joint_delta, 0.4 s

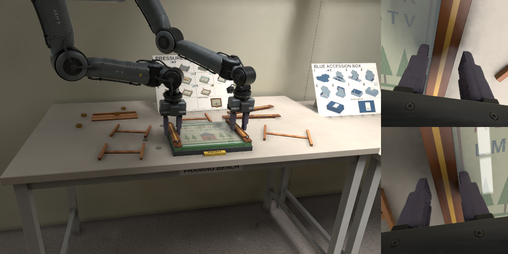R joints -2 -5 -50 81 40 -84 69, 301 36 48, -2 -1 -100, 86 50 -2, 38. L joints 24 1 -11 54 -24 -79 -26, 534 172 51, -3 2 -100, 86 51 -1, 40. Torso joints 639. Base. Camera 680 -947 485, -28 89 -37, 95 31 3

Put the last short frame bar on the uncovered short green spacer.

R502497503495498502500502 L500500498502500499501500 B500500500
